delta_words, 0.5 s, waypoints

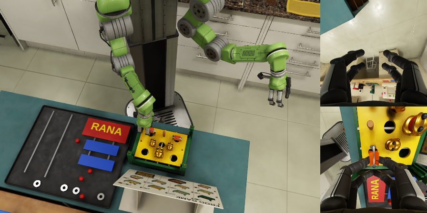R -71 1249 615, -1 100 -1, -22 -1 -98, 5, tips 19 -10 146, 18 11 146, -18 5 144, -18 -6 144. L 539 1107 691, 31 90 -29, 59 5 81, 43, tips 18 30 146, 18 -29 146, -18 -30 146, -18 29 146. Base. Camera 1363, 0 86 51, 100 0 0

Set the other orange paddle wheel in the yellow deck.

R right 1 down 12 away 1 tipaway 0 close 5t500509496i500485493m500492496r500508496 L close 1t500499500i500500500m500500500r500500500 B500500500
